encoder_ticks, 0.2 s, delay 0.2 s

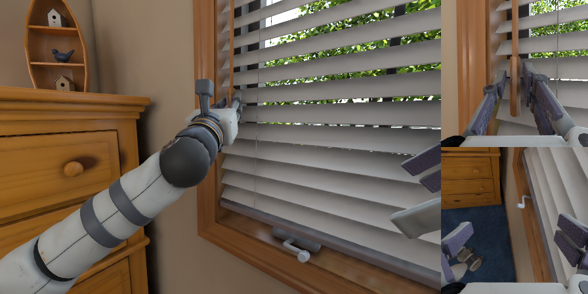R joints 156 73 106 123 116 93 23, 321 -233 1130, 60 32 -73, 58 -81 12, 120. L joints 101 6 126 88 -10 47 64, 596 -75 1245, 84 -39 39, -42 -91 0, 26. Torso joints 399. Camera 143 -9 1220, 98 -10 -17, -10 -100 0
3823,2878,3253,3442,3372,3108,2310,120,3202,2116,3476,3055,1934,2582,2776,26,399

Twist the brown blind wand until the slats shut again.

3823,2878,3253,3442,3371,3108,2310,120,3237,2228,3436,3006,2146,2273,2774,26,399
